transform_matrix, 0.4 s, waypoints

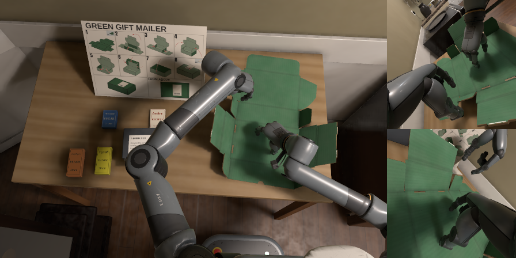R 520 -30 26, 2 2 -100, 87 49 3, 45, tips 17 4 124, 27 88 125, 6 44 75, -13 40 67. L 649 85 129, 4 13 -99, -11 99 12, 36, tips 17 -4 124, 26 -69 125, 6 -44 75, -13 -40 67. Base. Camera 124 204 1213, 35 2 -94, 3 -100 -2
right matrix: -0.491 0.871 0.019 0.520 0.871 0.490 0.021 -0.030 0.009 0.027 -1.000 0.026; gripper: 0.045; thumb: 0.017 0.004 0.124; index: 0.027 0.088 0.125; middle: 0.006 0.044 0.075; ring: -0.013 0.040 0.067
left matrix: -0.993 -0.110 0.043 0.649 -0.103 0.986 0.130 0.085 -0.057 0.125 -0.991 0.129; gripper: 0.036; thumb: 0.017 -0.004 0.124; index: 0.026 -0.069 0.125; middle: 0.006 -0.044 0.075; ring: -0.013 -0.040 0.067
base: 0.000 0.000 0.000

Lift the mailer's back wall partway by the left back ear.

right matrix: -0.490 0.871 0.019 0.519 0.872 0.490 0.021 -0.030 0.009 0.027 -1.000 0.026; thumb: 0.017 0.005 0.123
left matrix: -0.993 -0.110 0.044 0.648 -0.103 0.986 0.129 0.085 -0.058 0.124 -0.991 0.129; gripper: 0.019; thumb: 0.017 -0.023 0.124; middle: 0.006 -0.044 0.076
